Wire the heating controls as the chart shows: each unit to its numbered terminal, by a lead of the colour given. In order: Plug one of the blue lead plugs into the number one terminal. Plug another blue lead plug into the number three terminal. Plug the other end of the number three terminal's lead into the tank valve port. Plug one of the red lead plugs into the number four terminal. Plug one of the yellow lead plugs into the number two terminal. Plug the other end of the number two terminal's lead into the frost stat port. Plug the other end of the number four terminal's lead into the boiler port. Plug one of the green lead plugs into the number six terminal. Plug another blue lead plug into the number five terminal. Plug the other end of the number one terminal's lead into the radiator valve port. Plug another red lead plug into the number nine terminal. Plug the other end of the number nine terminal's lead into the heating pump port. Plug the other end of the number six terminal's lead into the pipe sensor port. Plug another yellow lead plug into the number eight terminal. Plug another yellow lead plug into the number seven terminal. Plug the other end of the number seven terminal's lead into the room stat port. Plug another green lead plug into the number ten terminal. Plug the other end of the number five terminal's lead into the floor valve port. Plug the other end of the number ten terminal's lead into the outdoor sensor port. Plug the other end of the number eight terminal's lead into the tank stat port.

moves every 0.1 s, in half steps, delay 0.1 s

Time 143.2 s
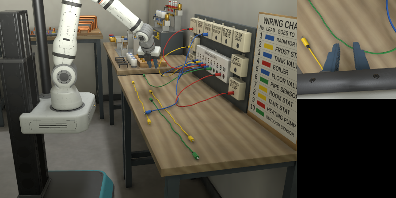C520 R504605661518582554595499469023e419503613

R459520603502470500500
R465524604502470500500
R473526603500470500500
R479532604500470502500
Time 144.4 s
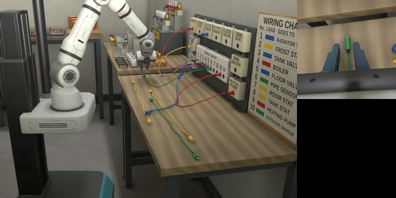C520 R492621714489582556598500518023e440514638

hold
R500500500
R498502502
R498520510
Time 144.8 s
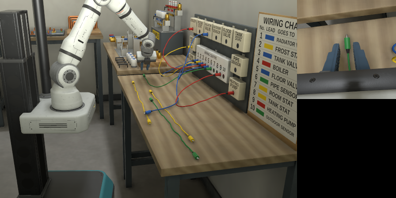C520 R492621713489582556598500519023e441515638

R497538518
R499542518
R498534510
R499528504
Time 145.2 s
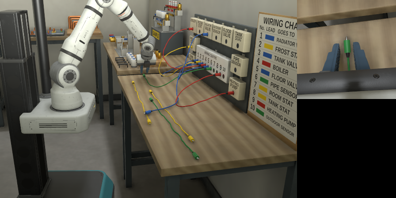C520 R492627716489582556598500518023e443517641

R500526500
R500516500
hold
R498500500
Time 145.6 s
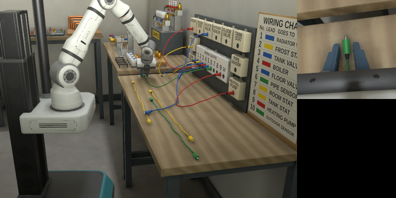C520 R492632717489582556598500518023e446519643

R498500500500500500477
hold
hold
hold
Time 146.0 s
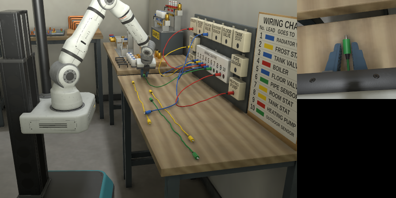C520 R492633717489582556598500518013e446519643

hold
hold
hold
R500470498
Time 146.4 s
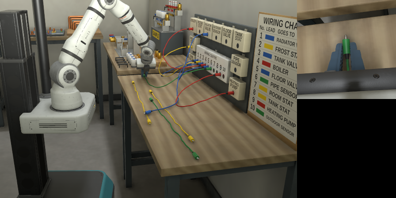C520 R492632717489582556598500518012e446519643

R499438492500504500500
R497418467500512498500
R495420441500520500500
R499430417500526500500
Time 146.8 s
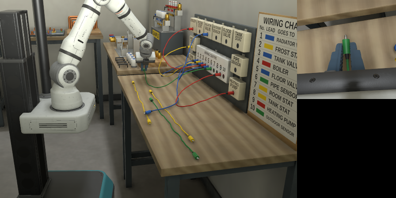C520 R491621712493582557599500513012e440514638

R505440406500528500500
R514452399498530500500
R523458396498530500500
R529464395498530500500
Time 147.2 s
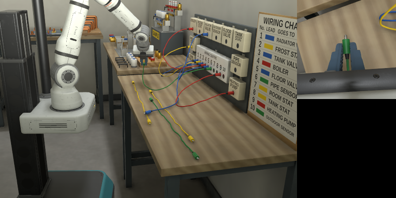C520 R493609693504582557600500493012e427506624

R535466396500530500500
R543470397500530500500
R551474399500530500500
R555476399498530500500
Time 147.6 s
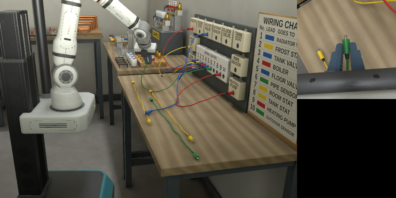C520 R500602672516582556596500472012e418503615

R558478400498530500500
R562480401498530500500
R566482403500530500500
R570482406500532500500
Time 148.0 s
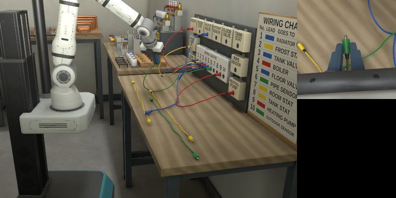C520 R512598652527582551588500453012e416503611

R571484408500532500500
R575484409498530500500
R577486409498530500500
R579486411498530500500
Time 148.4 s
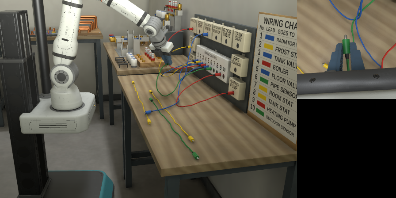C520 R526594633537582544576500435012e421504609

R579488413500530500500
R580488416500530500500
R582490416500532498500
R584490418498532498500
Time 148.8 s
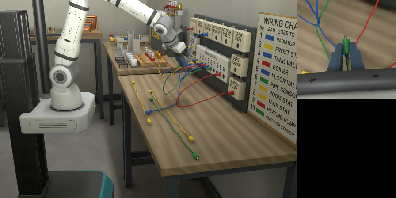C520 R542591615545582535561501421012e430506605

R586490419498530500500
R588490421498530500500
R587492423500530498500
R589492423500530498500
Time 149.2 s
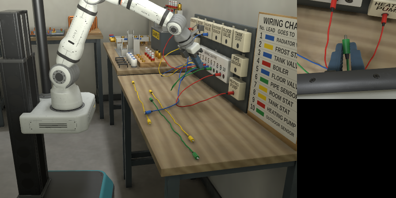C520 R560590598551582524543500410012e442511601

R589494427500530498500
R586500441498526500500
R574502455498520500500
R547502475
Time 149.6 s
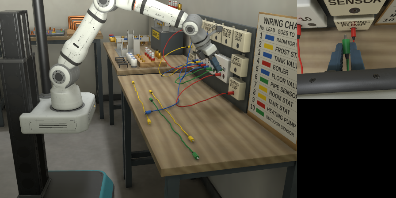C520 R577589585555582514525500403012e455518597

R518500491500504498500
hold
hold
hold
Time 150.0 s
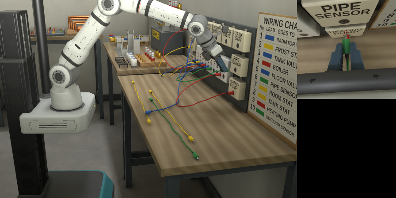C520 R581589582556582512521500402012e460522595

hold
hold
R500500502
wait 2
R500498500
hold
R506498501500498500500
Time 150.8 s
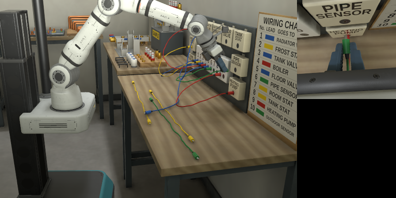C520 R581589583556582512522500402012e460522596

R518498503500496500500
R528500504
R529500507
R525500506500500498500
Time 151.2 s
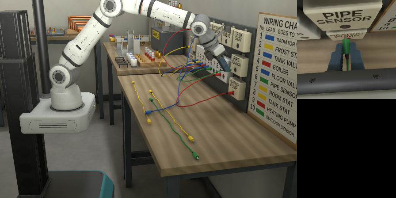C520 R584589583556582513523500403012e462524595

R521500505501500496500
R519502505
R521500507
R525502508501500496500
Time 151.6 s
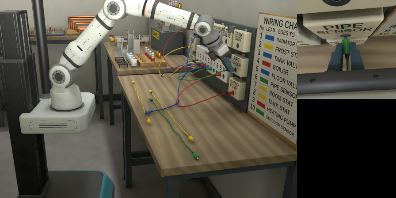C520 R588589584556582513523500403012e466527595

R529502509501500492500
R529504509
R529504509
hold
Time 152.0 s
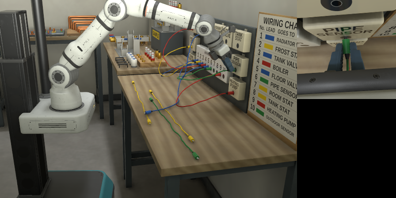C520 R588589584556582513523500403012e467528595

hold
hold
R527504508
R529504509
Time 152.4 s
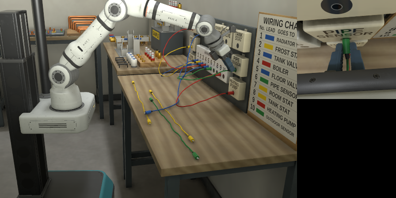C520 R589589584556582514523500403012e467528595

hold
hold
R512500504501500496500
R498498500500500500500
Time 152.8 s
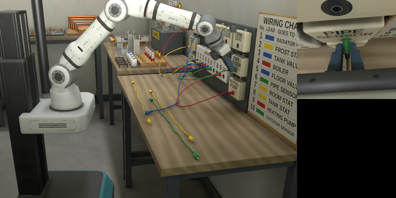C520 R589589584556582513523500403012e468528595

R496498499
hold
R496498499
hold
R496498499500500500511
hold
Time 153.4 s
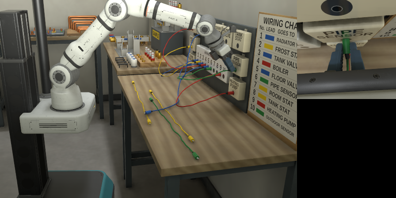C520 R589589584556582513523500403012e467527595

hold
hold
R496496499
R480476497500498500500
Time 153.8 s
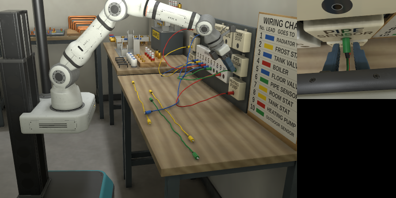C520 R589589584556582513523500403023e466527595

R462456496500496500500
R439448504500484500500
R422460518500472502500
R416478529500464502500
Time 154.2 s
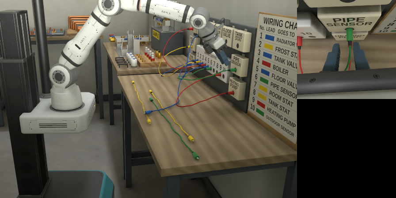C520 R580581585555582517530500405023e460522595

R417492537500462500500
R420506542500462500500
R422512544502462500500
R424518547502462502500
